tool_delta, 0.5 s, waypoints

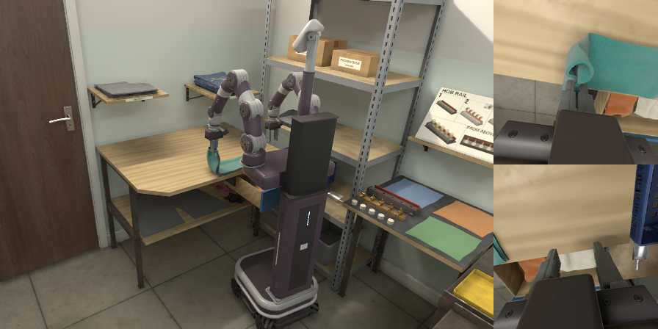R 214 827 2126, 4 100 -4, 78 0 62, 51. L -139 803 1848, -1 100 1, 78 0 62, 7. Base. Camera 1744, 3 43 90, 100 -6 0

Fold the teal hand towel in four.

R500500500 L499582484509500500498 B500500500
